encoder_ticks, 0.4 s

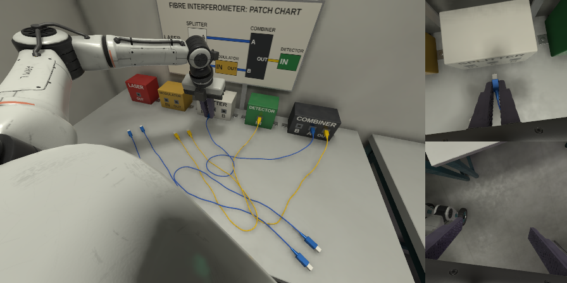R joints 30 122 -23 100 119 -95 -3, 283 -543 233, 0 0 -100, 0 -100 0, 128. L joints 108 73 -113 100 80 -73 55, 505 455 57, 27 13 -95, 44 -90 0, 11. Torso joints 363. Base. Head 45 45. Camera 128 58 455, 50 50 -71, 71 -71 0
2391,3437,1788,3185,3402,962,2011,128,3279,2875,764,3181,2958,1216,2672,11,363,0,0,2048,2561,2561

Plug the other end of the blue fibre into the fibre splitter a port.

2391,3436,1788,3185,3402,961,2011,128,3276,2872,764,3176,2957,1219,2672,0,363,0,0,2048,2561,2561
